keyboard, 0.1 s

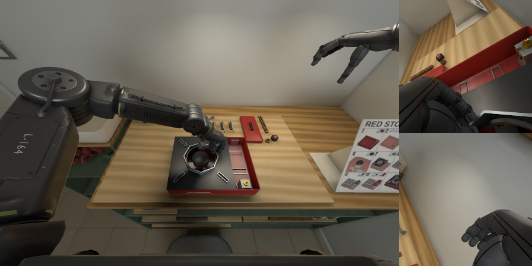R 358 160 390, -16 95 26, -50 -31 81, 71, tips 6 -12 102, 17 71 105, 3 73 105, -11 77 102, -23 76 91. L 65 454 307, -6 99 -9, -95 -8 -30, 2, tips 12 -32 104, 19 -47 105, 5 -46 106, -9 -36 47, -18 -35 43. Base. Head 0 48. Camera 567, 0 74 67, 100 0 0

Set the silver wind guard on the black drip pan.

R> x1 L> z5 thumb 0 3 0 index 0 -2 0 middle 0 -3 0
